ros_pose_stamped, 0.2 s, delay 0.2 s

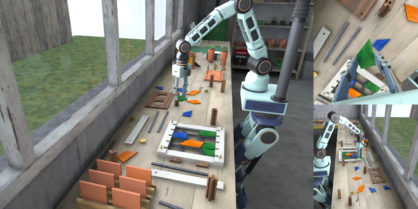R 449 179 152, 0 -1 -100, -58 -82 0, 51. Base. Camera 257 1455 708, 23 -87 -43, -97 -26 1
pose: {position: {x: 0.4494, y: 0.1788, z: 0.1520}, orientation: {x: 0.953, y: -0.304, z: 0.003, w: 0.002}}
gripper: {position: 0.0506}
base: {forward: 0.0000, left: 0.0000, turn_left: 0.000}

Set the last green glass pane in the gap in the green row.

pose: {position: {x: 0.3963, y: 0.2835, z: 0.1492}, orientation: {x: 0.986, y: -0.165, z: 0.002, w: 0.001}}
gripper: {position: 0.0458}
